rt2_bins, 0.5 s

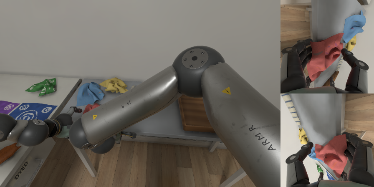R 505 151 32, 72 6 -69, -69 6 -72, 80, tips 0 -49 145, 23 48 147, 0 48 147, -23 48 147. L 506 328 37, 72 -7 -69, 70 6 72, 79, tips 0 49 145, 23 -47 147, 0 -48 147, -23 -47 147. Base. Camera 137 11 551, 75 6 -65, 9 -100 0

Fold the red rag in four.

0 126 128 126 128 128 128 115 128 132 128 128 125 128 128 124 128 128 125 128 126 128 126 128 128 128 118 128 122 128 128 132 128 128 132 128 128 132 128 128 128 128
